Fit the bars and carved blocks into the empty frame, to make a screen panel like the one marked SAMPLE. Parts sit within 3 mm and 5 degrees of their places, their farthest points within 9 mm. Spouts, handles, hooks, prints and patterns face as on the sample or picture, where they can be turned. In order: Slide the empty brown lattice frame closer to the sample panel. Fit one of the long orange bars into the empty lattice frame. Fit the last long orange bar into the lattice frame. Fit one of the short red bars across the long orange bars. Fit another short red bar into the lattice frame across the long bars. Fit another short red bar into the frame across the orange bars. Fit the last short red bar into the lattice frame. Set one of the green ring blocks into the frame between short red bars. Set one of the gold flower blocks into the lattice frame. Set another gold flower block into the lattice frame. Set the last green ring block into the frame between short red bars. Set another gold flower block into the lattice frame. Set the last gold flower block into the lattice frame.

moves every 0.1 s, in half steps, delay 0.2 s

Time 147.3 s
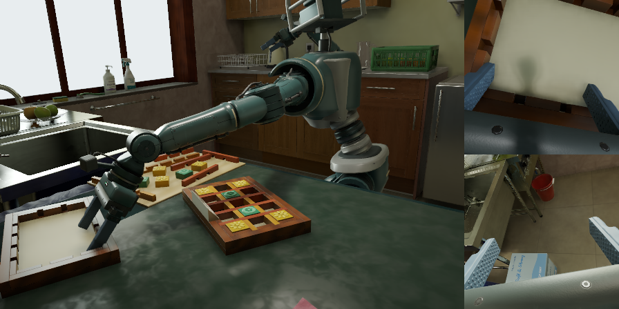C518 R539513698419551530540511591110e635535704 L423595411446579471453501588109e516539463

L573518458505506493500
L586518458506504486500
L587516464509502482500
L585516474508500480500
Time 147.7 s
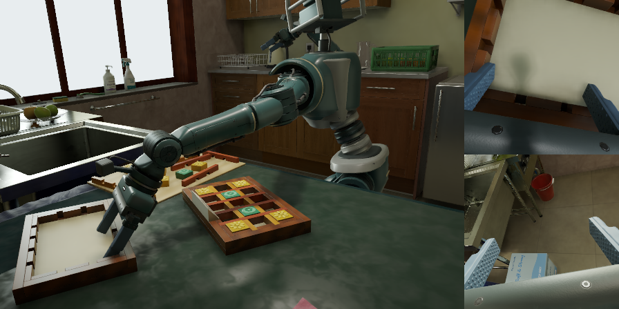C518 R539513698419551530541511591110e635535704 L434595405446581476460500592109e524540460

L575514486509500482500
L557514499509500482500
L547512500508498485500
L531512500
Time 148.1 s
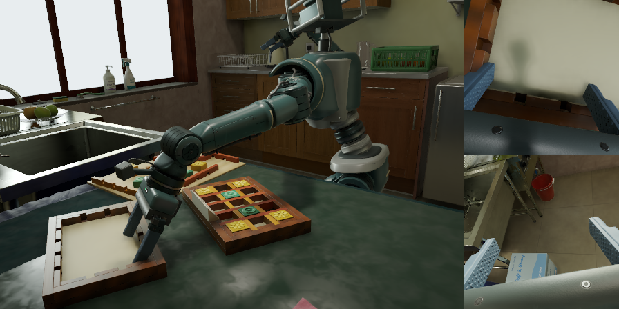C518 R539513697419551530540511591110e635535704 L448595401454587481462500593110e531538459

hold
hold
hold
L523512502505502491500
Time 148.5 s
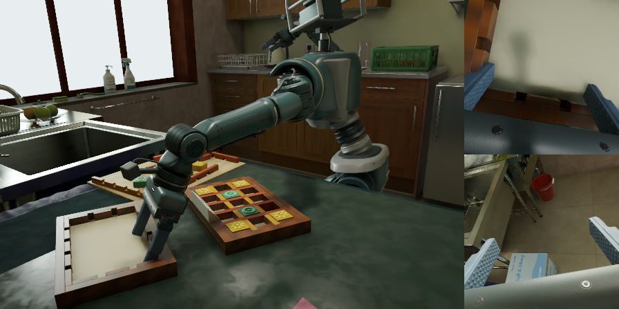C518 R539513697419551530541511591110e635535704 L451595402457589482461500592110e533537458

L537512507506502488500
L551512513508502485500e528496498
L557510517507502483500e529496495
L561510520508504480500
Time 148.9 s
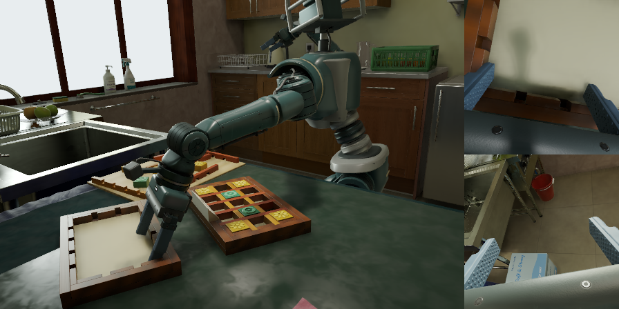C518 R539513697419551530541511591110e635535704 L455595403461591484461500592110e536536458

L558510519507504481500
L553510517506504484500
L547508515506504488500
L543508515504504489500
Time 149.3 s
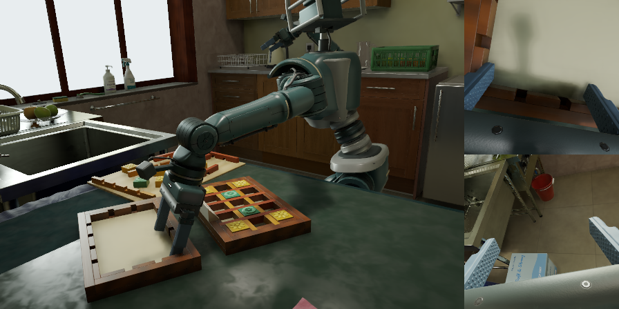C518 R539513697419551530541511591110e635535704 L463595406469594487460499592110e540534458

L538508515
L536508514501504493500
L533508513
L526504512501504493500
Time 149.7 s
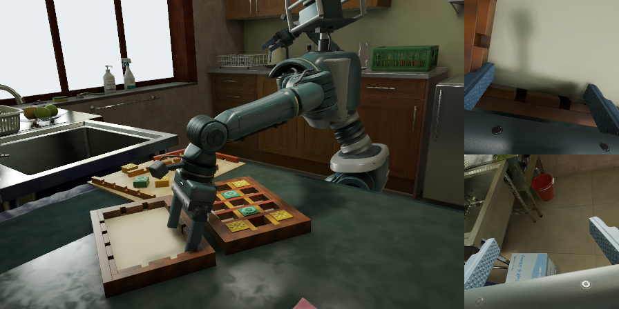C518 R539513697419551530541511591110e635535704 L470595409471595489460499592110e547531458

L513500509
L502498508
L495494507501504497500
L495494507
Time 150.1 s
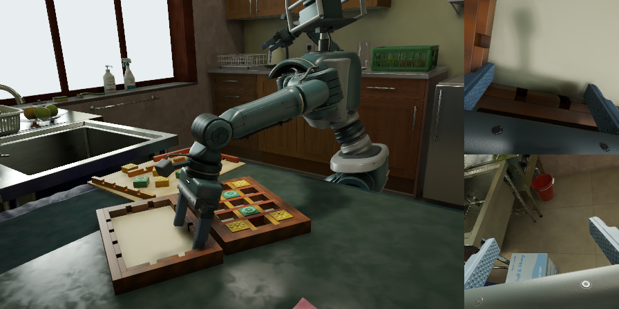C518 R539513697419551530541511591110e635535704 L472595410473596489460500592110e548530458

hold
hold
hold
L500482500
L500462500500500500460
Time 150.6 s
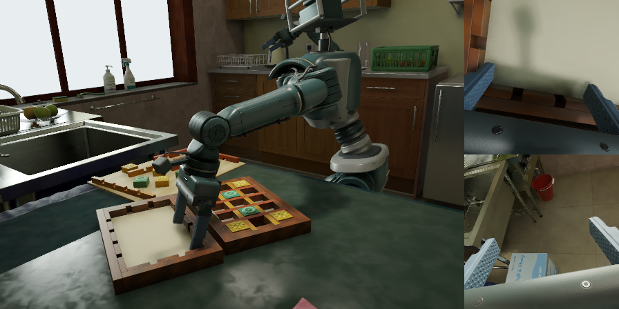C518 R539513697419551530541511591110e635535704 L471594411474596490461500592110e548530458

L500440504500498500460e503482501
L497430512500498500460e506478504
L489444541500498500460e514472506
L482466573500494500460e521470507
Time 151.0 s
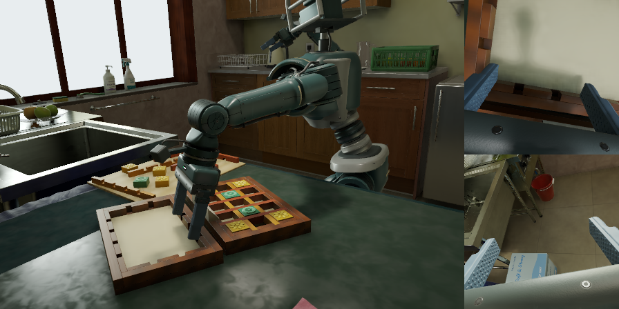C518 R539513697419551530541511591110e635535704 L471585412474596489461500592092e549526458

L476484594498492501460e521472507
L476496598498492501460
L474502602501494502463
L474502602501494502500
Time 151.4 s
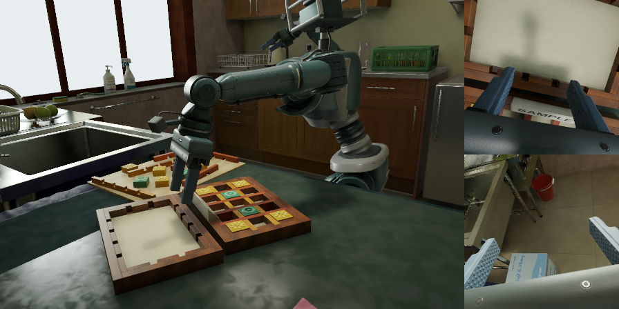C518 R539513697419551530541511591110e635535704 L468578425474596488457500590061e552521460

L475502601501492502500
L475502601501492502500e481490502
L474504602500492500500e473494500
L474504602500492500500
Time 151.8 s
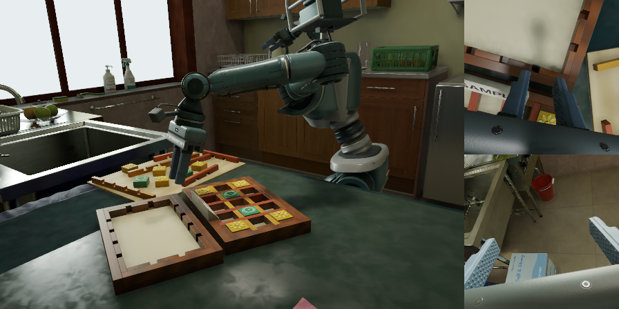C518 R539513697419551530541511591110e635535704 L463578447474596486452500588025e552516461

L474502602501492502500
L476502603501494502500
L476502603500494500500
L474502602500492500500
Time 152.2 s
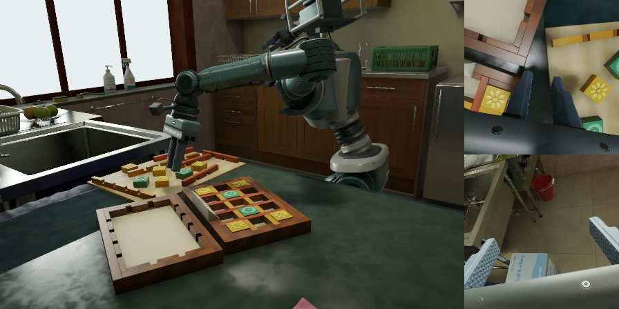C518 R539513697419551530541511591110e635535704 L458579470474595484447500585024e544514461

L474502602501492502500e426528503
L475502601501492502500e420540505
L475502601501492502500
L475504601500492500500
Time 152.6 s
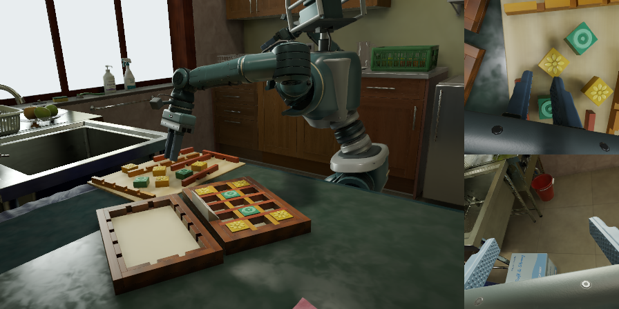C518 R539513697419551530541511591110e635535704 L453579492475595482443500582024e530517462

L475504601500492500500
L476504598501492502500
L477510591501492502500
L481518580500494500500
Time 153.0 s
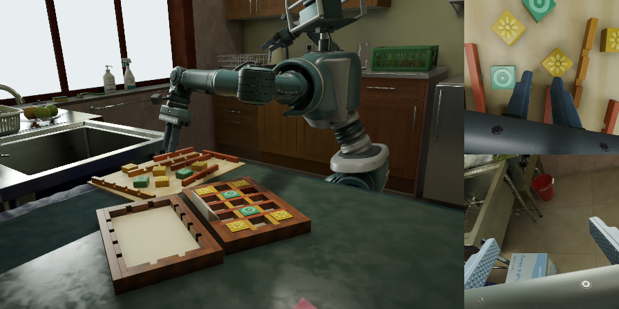C518 R539513697419551530541511591110e635535704 L448580514476595480438500579024e509530467

L488526553
L494528525
L499518507
hold
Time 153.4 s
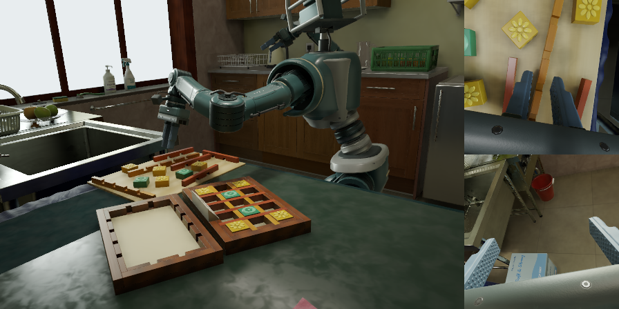C518 R539513697419551530541511591110e635535704 L444584531476595479435500576024e493547478

hold
hold
L493514495
L488530488
